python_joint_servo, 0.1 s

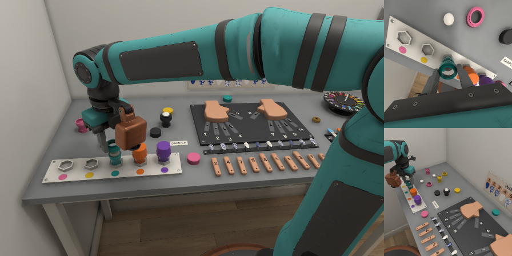R joints -66 -6 114 0 72 -169, 276 472 87, 0 0 -100, 81 -58 0, 42. Camera -226 234 527, 81 3 -59, 8 -100 5
arm.servo_j([-1.144, -0.108, 1.988, 0.000, 1.260, -2.948])
arm.gripper.move(0.042)

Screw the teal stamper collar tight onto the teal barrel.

arm.servo_j([-1.144, -0.105, 1.999, -0.001, 1.247, -2.948])
arm.gripper.move(0.032)
